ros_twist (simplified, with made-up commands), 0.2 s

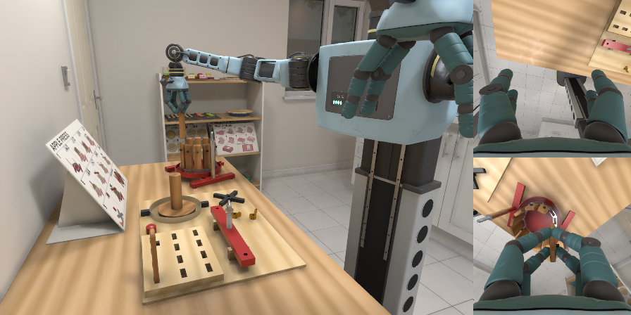R 337 -667 1061, 0 1 -100, 54 -84 -1, 0, tips 19 -7 129, 19 6 128, -19 12 131, -19 -9 132. L 409 290 1167, 0 0 -100, 0 -100 0, 112, tips 19 66 131, 19 -66 131, -19 -66 131, -19 66 131. Base. Camera 744 470 1212, -49 -82 -28, -86 51 0

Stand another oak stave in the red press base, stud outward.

right_twist: {linear: {x: -0.004, y: -0.013, z: -0.254}, angular: {x: 0.00, y: 0.00, z: 0.03}}
right_gripper: {position: 0.001}
right_thumb: {thumb_x: 0.000, thumb_y: -0.006, thumb_z: 0.001}
right_index: {index_x: 0.000, index_y: 0.006, index_z: 0.000}
right_middle: {middle_x: 0.000, middle_y: 0.003, middle_z: 0.006}
right_ring: {ring_x: 0.000, ring_y: -0.006, ring_z: 0.000}
left_twist: {linear: {x: 0.000, y: 0.000, z: 0.000}, angular: {x: 0.00, y: 0.00, z: 0.00}}
left_gripper: {position: 0.112}
left_thumb: {thumb_x: 0.000, thumb_y: 0.000, thumb_z: 0.000}
left_index: {index_x: 0.000, index_y: 0.000, index_z: 0.000}
left_middle: {middle_x: 0.000, middle_y: 0.000, middle_z: 0.000}
left_ring: {ring_x: 0.000, ring_y: 0.000, ring_z: 0.000}
cmd_vel: {linear: {x: 0.000, y: 0.000}, angular: {z: 0.00}}
